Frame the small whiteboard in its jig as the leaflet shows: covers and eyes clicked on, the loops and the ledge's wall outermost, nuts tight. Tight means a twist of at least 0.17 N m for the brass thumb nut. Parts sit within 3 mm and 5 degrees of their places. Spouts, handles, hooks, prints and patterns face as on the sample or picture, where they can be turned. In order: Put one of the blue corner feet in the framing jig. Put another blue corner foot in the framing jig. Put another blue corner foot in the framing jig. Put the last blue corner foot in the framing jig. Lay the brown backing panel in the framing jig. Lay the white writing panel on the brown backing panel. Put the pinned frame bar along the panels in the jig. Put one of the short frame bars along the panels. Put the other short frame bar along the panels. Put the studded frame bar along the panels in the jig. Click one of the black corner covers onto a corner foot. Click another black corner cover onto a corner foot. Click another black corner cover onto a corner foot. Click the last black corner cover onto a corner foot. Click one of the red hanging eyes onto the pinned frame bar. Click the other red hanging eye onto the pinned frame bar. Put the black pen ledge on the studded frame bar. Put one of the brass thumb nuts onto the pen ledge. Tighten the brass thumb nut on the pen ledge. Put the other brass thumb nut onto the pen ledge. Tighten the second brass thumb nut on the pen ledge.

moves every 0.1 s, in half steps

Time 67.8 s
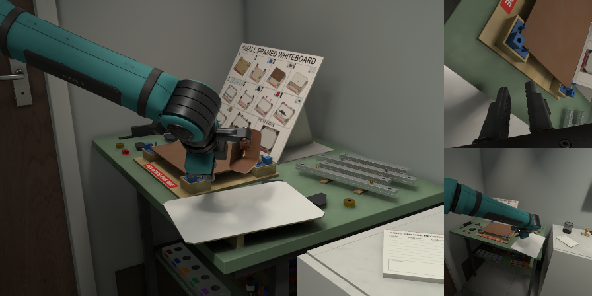C518 R489591501512573567518432571019

R459502438491552490500
R461502437494552489500
R461500438498552488500
R459498439501552487500
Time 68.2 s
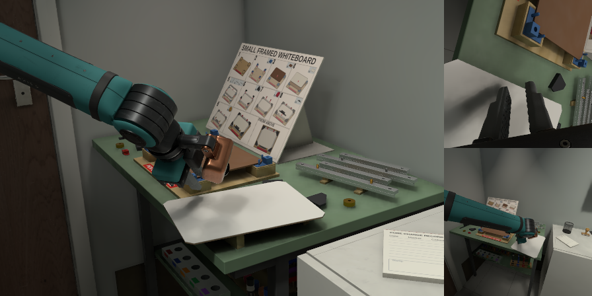C518 R483592491534574558534433566019

R459498438503552485500
R459498438507552484500
R460500437509552482500
R460500437513550480500
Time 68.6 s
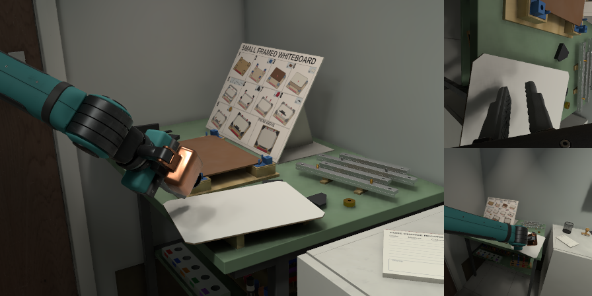C518 R477592482554569549545428552019

R459500437514548480500
R462502437517546481500
R462508438519544479500
R470516442520542478500
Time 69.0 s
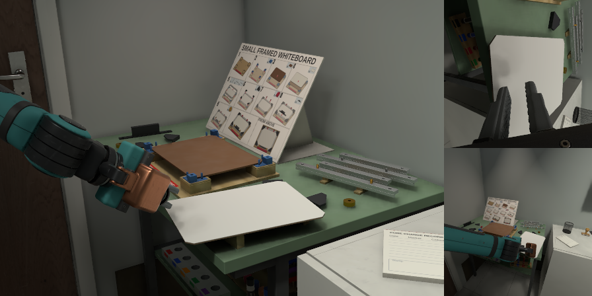C518 R472592472572558539548419534019

R477524449522538476500
R490528463519530481500
R501528478515522485500
R503520488509514491500
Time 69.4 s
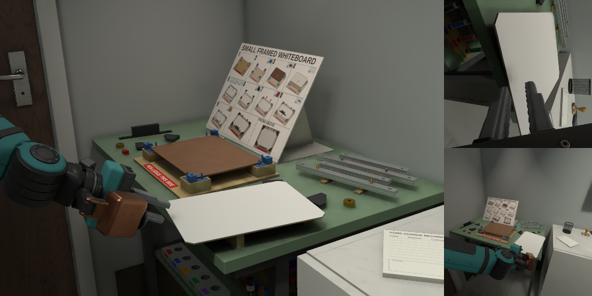C518 R469596466583546531543411517019

R504510495
hold
hold
hold
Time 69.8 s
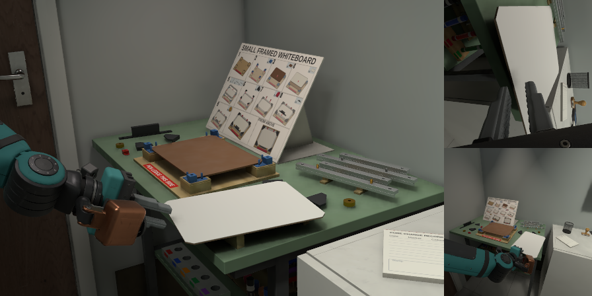C518 R470598466585544529541410514019

hold
R508502503
R515506505
R527512509
R530514510
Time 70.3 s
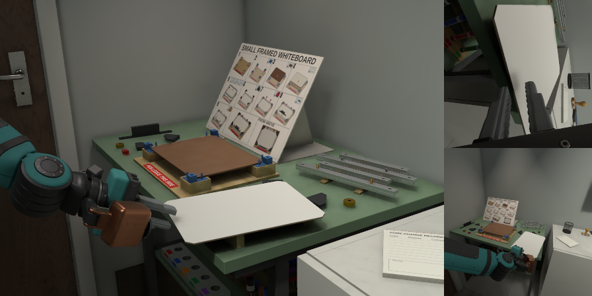C518 R473599466585544528542410514019

R530514510
R527514509
R519508506
hold
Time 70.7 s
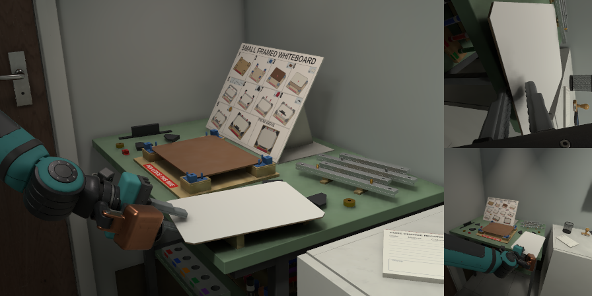C518 R477601468585544529542410514019

hold
hold
hold
R500462500503500491481
R502424501506500481500
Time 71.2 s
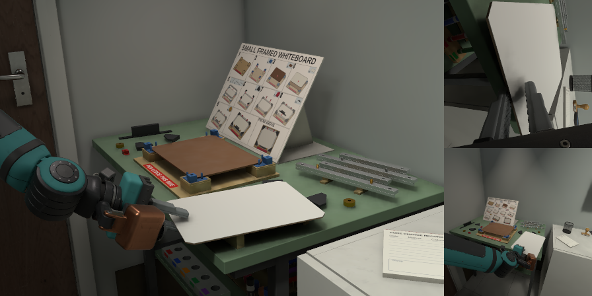C518 R477601468585543529541410514011

R508390503509502473500
R511384504509502473500
R509412503506502481500
hold
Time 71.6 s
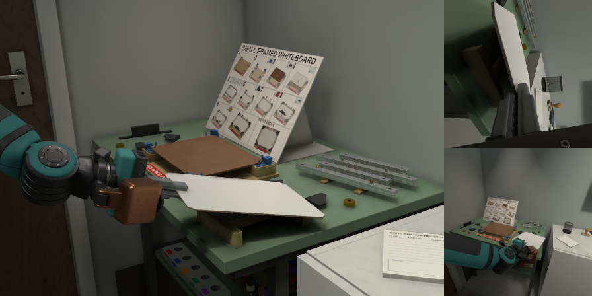C518 R479585468591529530527404510002

hold
hold
R497492501
hold
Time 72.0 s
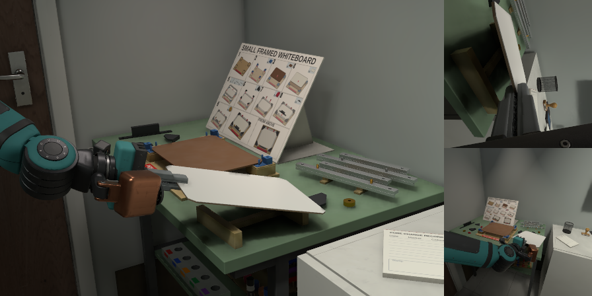C518 R479583469591528530527404509002

R498492499
R498476499
R498458499500498500500
R499442504494490506500
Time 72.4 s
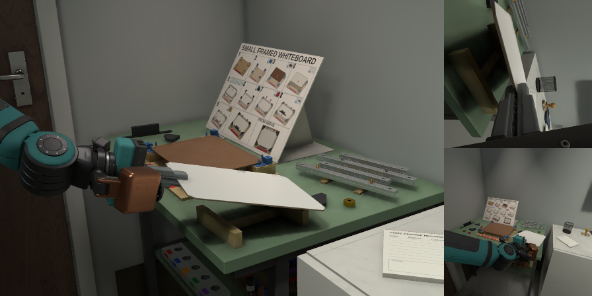C518 R479580469591528530527404509002

R499434510485482512500
R502428520479474518500
R503426528474468521500
R508426536474464525500
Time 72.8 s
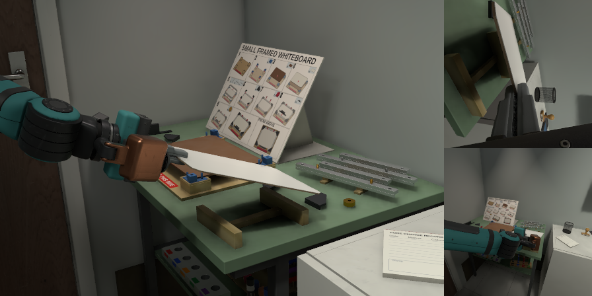C518 R479572471586537536532407519002

R511428542475462524500
R514430548476460522500
R515432554479458522500
R517434557481454520500
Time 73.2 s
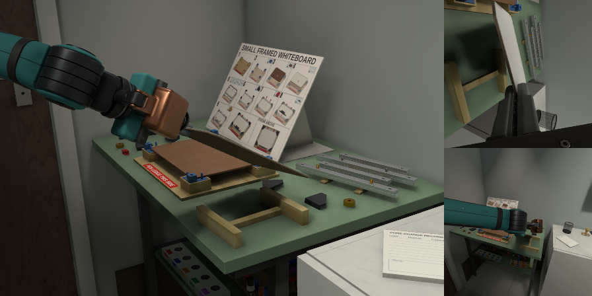C518 R482560478569555547538417541002

R517438561484452518500
R519442565487450516500
R520446570491450514500
R521452575493450514500
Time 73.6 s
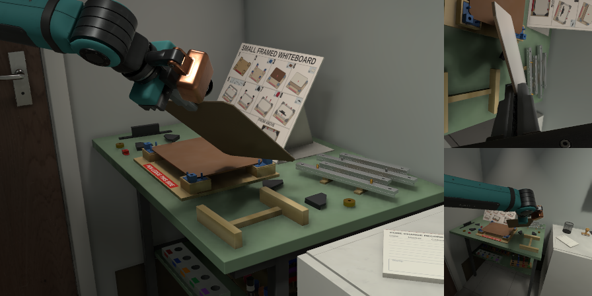C518 R484552487552565556535424555002

R524462579497448514500
R526474583500448513500
R526486585505446511500
R528500586508446510500
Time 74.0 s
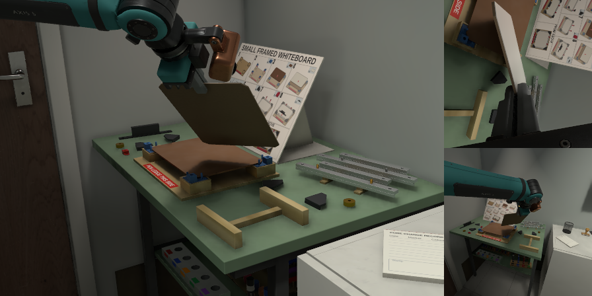C518 R489547500527570566523429566002

R525512584512446509500
R526526582513448509500
R522536579516448507500
R521544575519450505500
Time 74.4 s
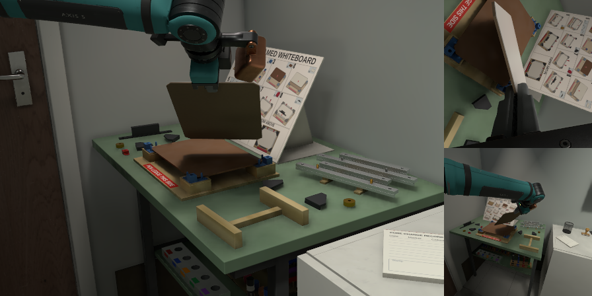C518 R493550512504567574508426567002

R519548570523450505500
R518552567526452504500
R516556562530452504500
R515560557532454504500
